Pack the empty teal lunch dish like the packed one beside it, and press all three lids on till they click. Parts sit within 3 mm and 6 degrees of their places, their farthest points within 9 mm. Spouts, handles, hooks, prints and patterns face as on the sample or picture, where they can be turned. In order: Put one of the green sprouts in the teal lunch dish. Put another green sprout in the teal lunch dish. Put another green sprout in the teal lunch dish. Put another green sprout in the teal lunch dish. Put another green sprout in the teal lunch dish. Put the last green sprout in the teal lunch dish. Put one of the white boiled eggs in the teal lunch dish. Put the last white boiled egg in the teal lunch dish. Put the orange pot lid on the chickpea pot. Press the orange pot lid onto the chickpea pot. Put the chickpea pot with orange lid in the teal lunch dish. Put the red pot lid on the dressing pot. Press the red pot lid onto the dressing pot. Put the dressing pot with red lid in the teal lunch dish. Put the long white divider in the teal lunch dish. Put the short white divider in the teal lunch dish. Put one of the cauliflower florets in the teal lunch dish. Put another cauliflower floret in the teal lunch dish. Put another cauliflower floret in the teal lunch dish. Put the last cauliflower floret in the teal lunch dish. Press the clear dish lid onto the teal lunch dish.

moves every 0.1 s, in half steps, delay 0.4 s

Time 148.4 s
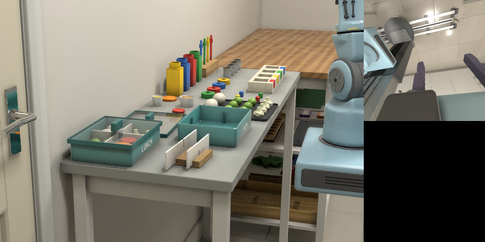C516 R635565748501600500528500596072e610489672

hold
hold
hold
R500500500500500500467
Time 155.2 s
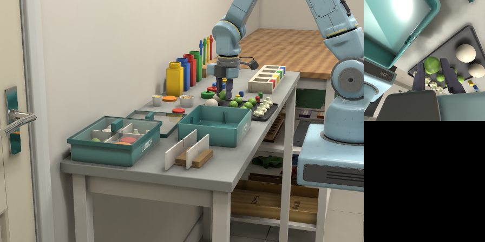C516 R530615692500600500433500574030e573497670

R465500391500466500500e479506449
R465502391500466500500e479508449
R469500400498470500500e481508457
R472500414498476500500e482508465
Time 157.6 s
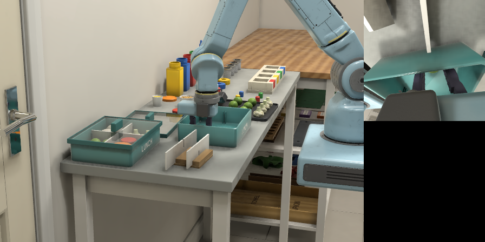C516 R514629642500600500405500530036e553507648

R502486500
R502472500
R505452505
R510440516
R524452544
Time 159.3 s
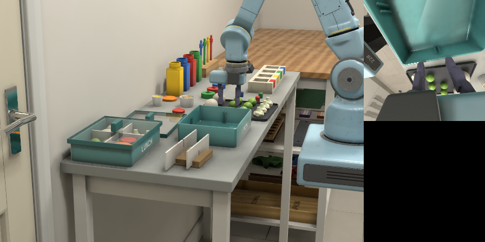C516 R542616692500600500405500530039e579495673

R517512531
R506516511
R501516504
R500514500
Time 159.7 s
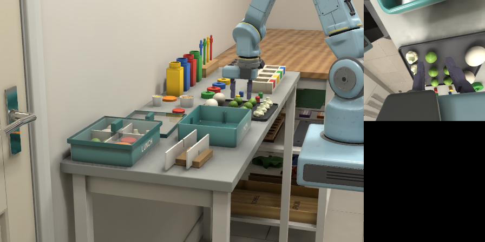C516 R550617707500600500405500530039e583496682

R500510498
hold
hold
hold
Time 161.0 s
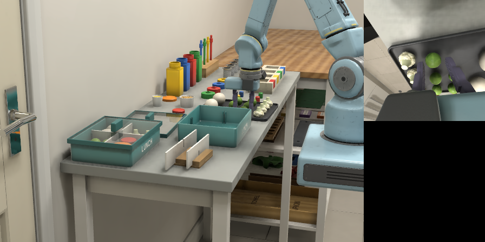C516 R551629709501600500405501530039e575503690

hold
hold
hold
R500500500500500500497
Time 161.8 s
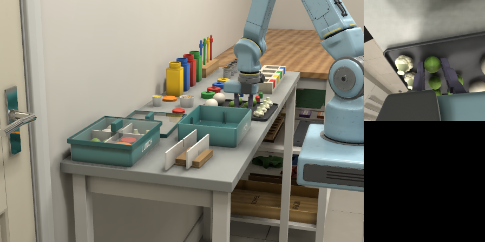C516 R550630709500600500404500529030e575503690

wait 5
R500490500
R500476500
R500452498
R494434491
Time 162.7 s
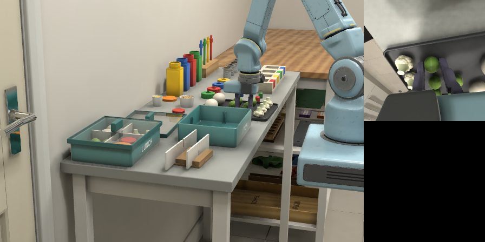C516 R550630709500600500404500529028e575503690

R484440471
R470458447
R458480425
R451494412
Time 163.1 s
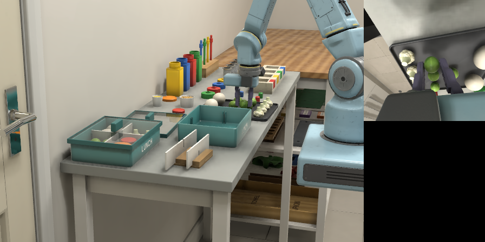C516 R549618707500600500404500530028e581498684

R448500407
R447500405
R447500403
R445500405
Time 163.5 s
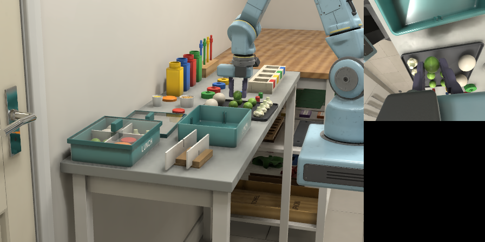C516 R541614693500600500404500529028e581495674

R445500405
R447500405
R453500414
R458500427e473510461
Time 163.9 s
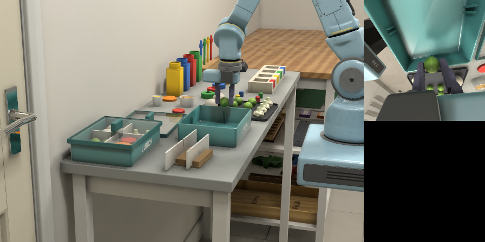C516 R527614670500600500404500530028e574495664

R471502451
R484500475
hold
R500500498
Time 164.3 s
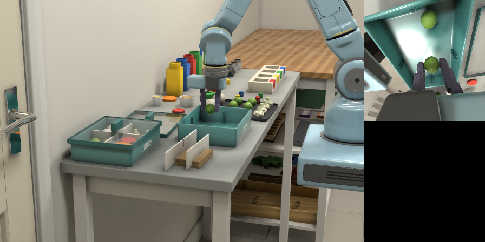C516 R518614654500600500404500530028e567498655

hold
hold
R500506500
R500514500
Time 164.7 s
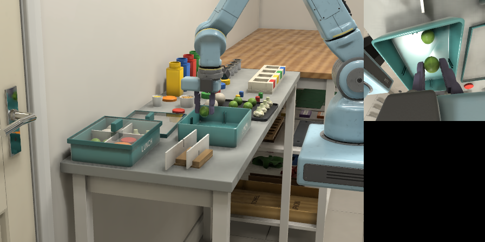C516 R516614650500600500404500530028e566498654

R500532502500502500500
R500546502
R500552500
R500550500
R500538500
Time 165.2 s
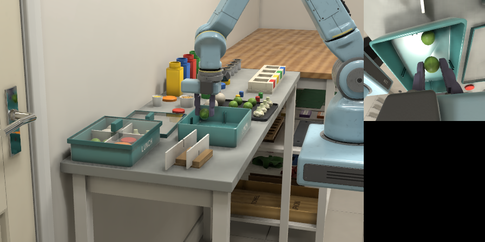C516 R516619650500600500405500530028e563500654

R500522500
hold
R500502500500500500508
hold
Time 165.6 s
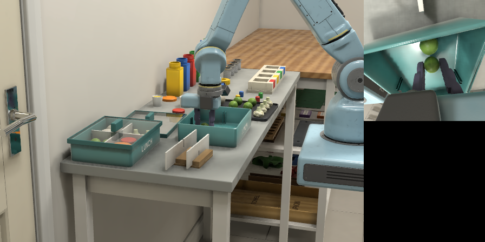C516 R516628650500600500405500530028e555505654

hold
hold
hold
hold
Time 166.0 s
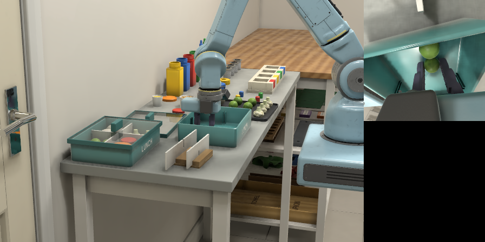C516 R516629650500600500405500530036e554506654

hold
R502488500
R502474502
R505452505
R505438515
R515452540
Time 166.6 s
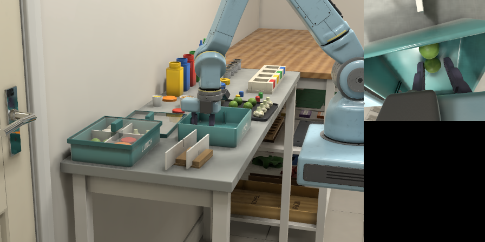C516 R516627650500600500405500530036e555505654

R525478568500500500503
R531492590
R536496601
R536500605
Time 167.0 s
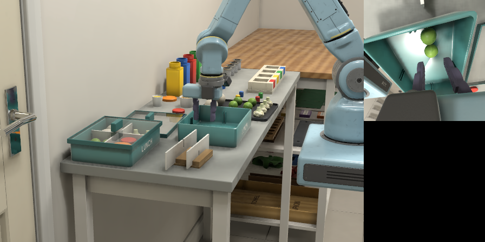C516 R519617657500600500405500530036e565499656

R537502607
R536500605
R534500605e520502547
R537500607e520504547
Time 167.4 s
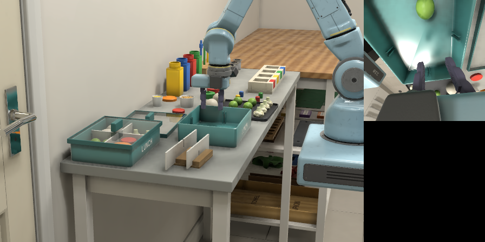C516 R526617676500600500405500530039e571498667

R536500605e523508550
R537500607e523510552
R536500603e521512551
R532504591e516512548
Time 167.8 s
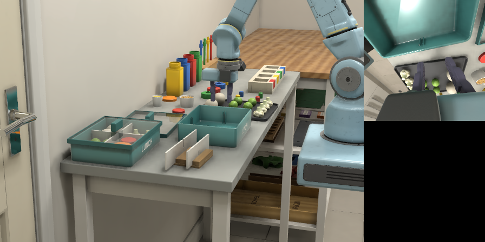C516 R535617702500600500405500530039e575498678

R525506572e511512541
R515510544e504512528
R506512519e499510515
R501514504e494508509
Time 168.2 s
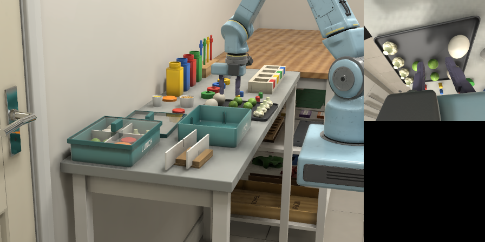C516 R542617721500600500405500530039e580501690

R500514500e493506508
R500512500e493506506
R500508500e495504503
R500504500e498502502
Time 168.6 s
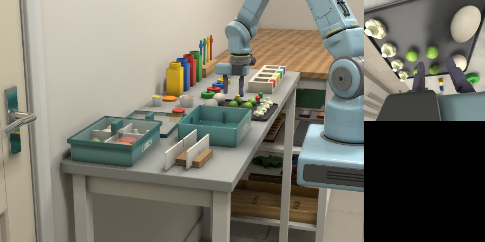C516 R544619727500600500405501530039e580503694

hold
hold
hold
R500510500
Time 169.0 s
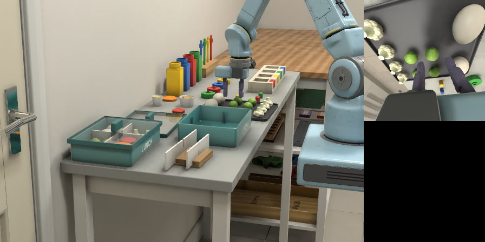C516 R544621727500600500405500530039e579504695

R500520498500498502500
R500534498
R500540500500500500500
R496530501
R494512501
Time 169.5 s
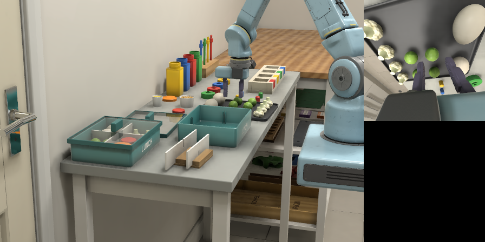C516 R544623727500600500405500530039e578505696

R498502500
hold
R500500500500500500491
R500500500
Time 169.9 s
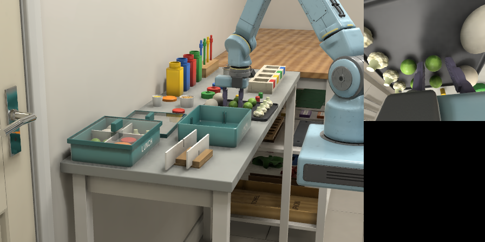C516 R544629727500600500404500530039e575508699

hold
hold
hold
hold
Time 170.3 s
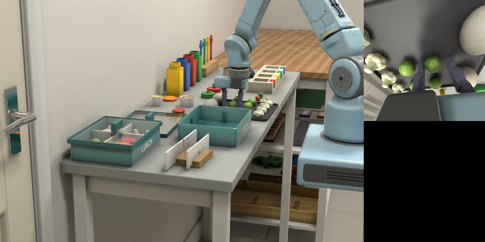C516 R544630727500600500404500530031e575508699

R500488500
R500474500
R499450496
R495430487
R486440462
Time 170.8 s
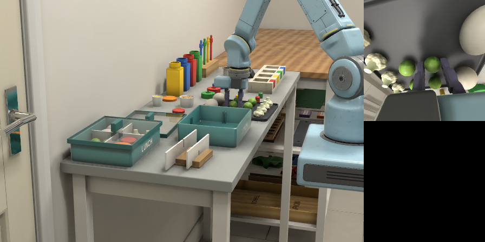C516 R544629727500600500404500530030e576508699

R476464434
R469484410
R464494395
R463500393
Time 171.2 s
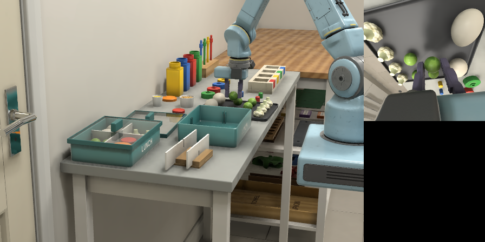C516 R543617725500600500405500530030e581501691

R461502392
R463500391e474494444
R463500391e474496442
R463500391
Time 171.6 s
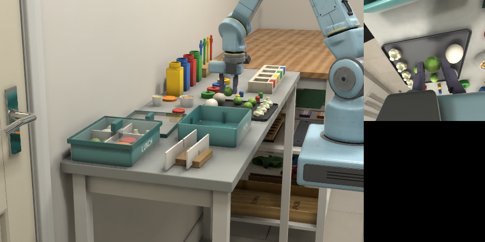C516 R536614705500600500404500530030e578498679

R461500392
R465500401
R470500414
R479500441
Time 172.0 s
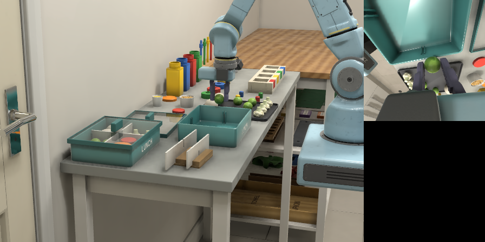C516 R527614681500600500405500530030e572497667

R489500468
R496500489
hold
hold
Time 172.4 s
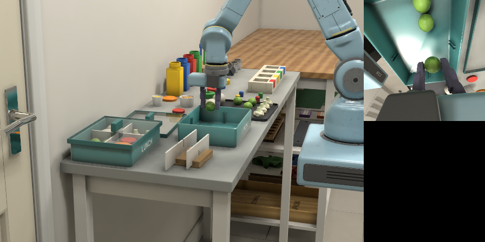C516 R520614661499600500404499529030e568498659

hold
R500506500500500498500
R500514500
R500530500
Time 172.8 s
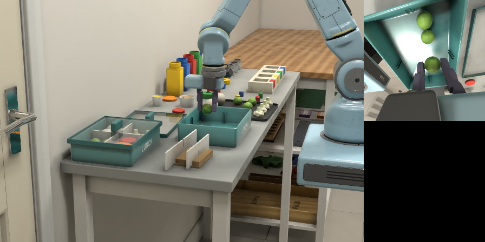C516 R519614658499600500404499530030e568498658

R502546502
R500554500
R500552500
R500536500
R500520500
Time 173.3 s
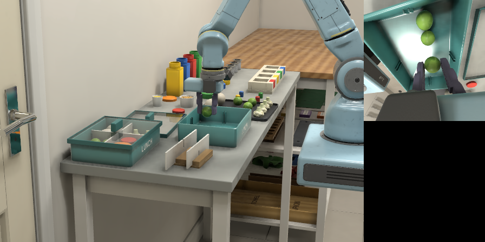C516 R519621658500600500404500530030e563501659

hold
R500502500500500500506
hold
hold
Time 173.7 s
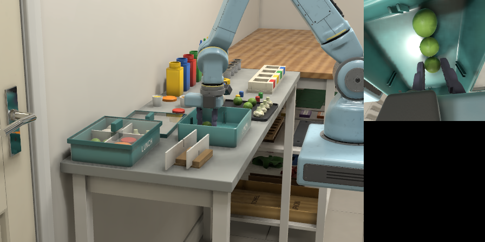C516 R519629658500600500404501530030e556505659

hold
hold
hold
R502490500
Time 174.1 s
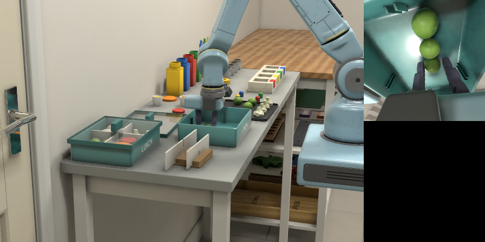C516 R519629658501600500404501530036e556505659

R502476500
R505454505500502500500
R507440513500506500500
R518450535500518500500
R530474557500530500503
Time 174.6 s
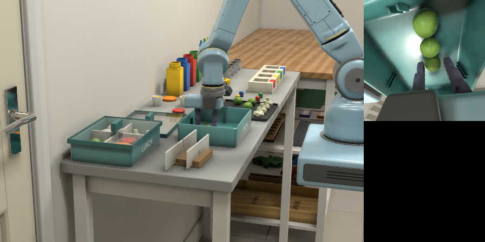C516 R519626658501600500405501530036e558504659

R541492579500544500500
R548498592500556500500
R549500598500562500500
R549500598500562500500
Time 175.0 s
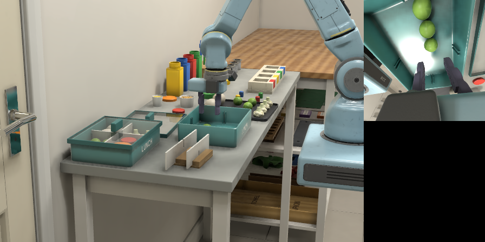C516 R524617667500600500411500545036e568498661

R549500598500562500500
R549500598500560500500
R551500598502562498500
R548500594502560498500e506506527
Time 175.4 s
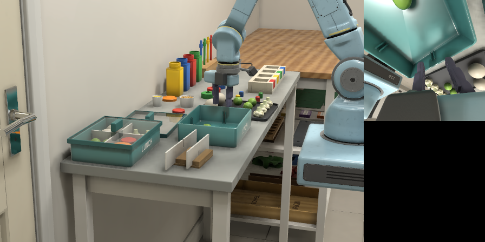C516 R535617689499600499440500580039e574496669

R543502587500554500500e504508530
R539504578500548500500
R528508553500534500500
R514512530502518500500
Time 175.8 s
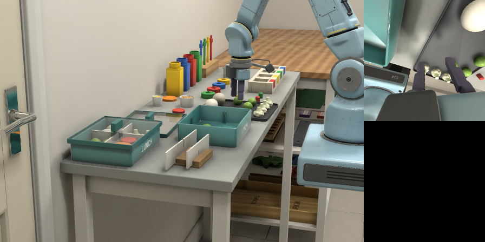C516 R545617707500600500478500597039e577497676

R506516509502506500500
R500516502
R500512500
R500510500
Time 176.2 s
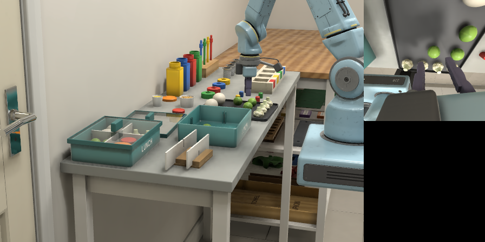C516 R551618719499600500504500600039e577499682

hold
hold
hold
hold
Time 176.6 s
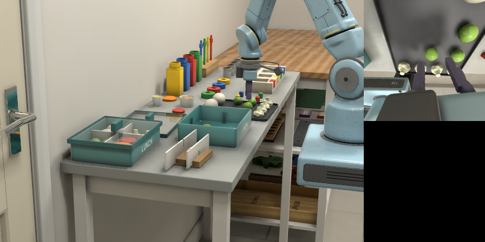C516 R552621720500600500504500600039e575500684

R498510500
R498520500
R498534500
R500540500
R501530504
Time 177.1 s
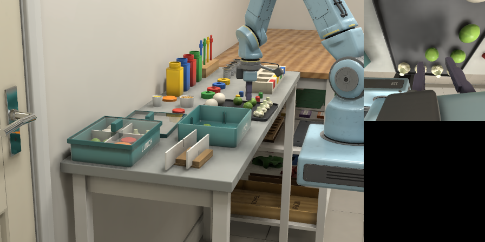C516 R552622720500600500504500600039e575501685

R501512504
R500502502500500500500
hold
hold
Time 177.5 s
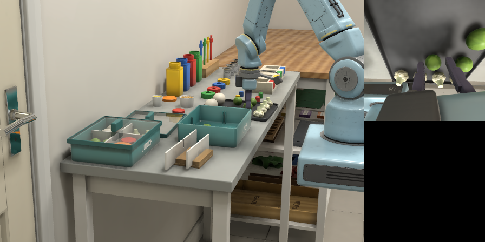C516 R551629720500600500504500600039e571505690

R500500500500500500491
hold
hold
hold
hold
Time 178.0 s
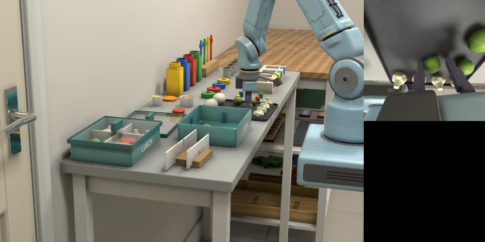C516 R551630720500600500504500600036e571505690

hold
R500490500
R500476500
R498452498
R494436493
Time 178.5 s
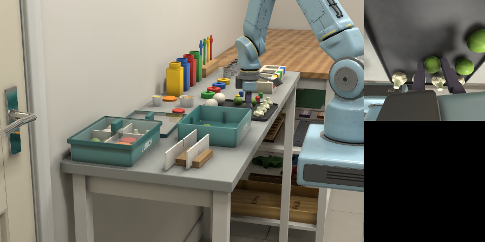C516 R551629720500600500504500600030e571505690

R484440473500502500500
R469458451500504498500
R455480430500506498500
R445494415500508500500
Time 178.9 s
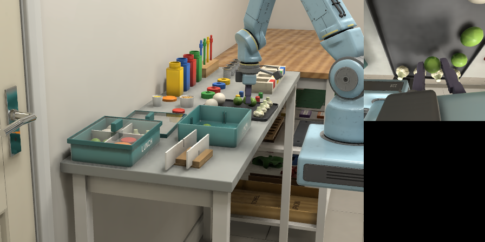C516 R551618719500600500505500600030e575500684

R442500410500510500500
R440500408500510500500
R440500408498508500500
R440500408498508500500
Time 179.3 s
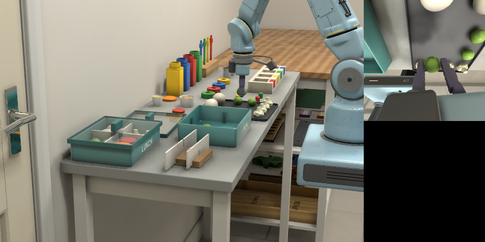C516 R542614705500600500509500600030e575497672

R442500410500510500500
R441500406500510500500
R442500408500508500500
R442500410500508500500
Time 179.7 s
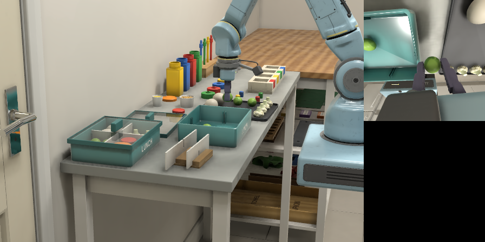C516 R529614686500600500516500599030e570497661

R440502408498510500500e472518443
R443500412498510500500
R448500419500508500500
R455500430500506500500
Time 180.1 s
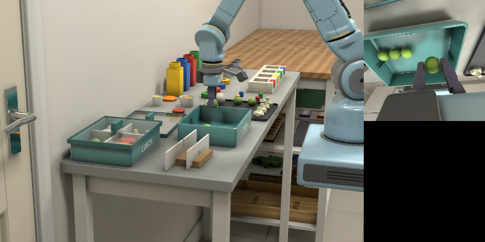C516 R514614663500600500524500597030e564500649

R470502453500504500500
R483500477
R494500493498502500500
hold
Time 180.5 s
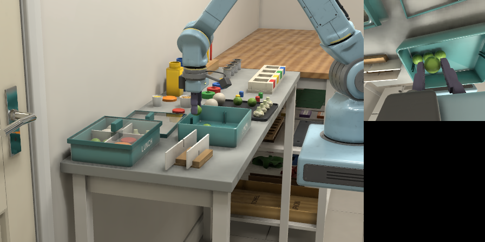C516 R504614648500600500529500596030e559504638

R500500500500500500500
hold
hold
R500504500
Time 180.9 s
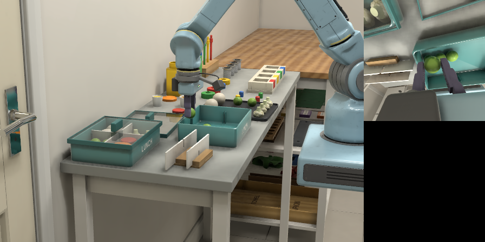C516 R502615645500600500530500595030e558505637

R500514500
R500530500
R500544500
R500552500
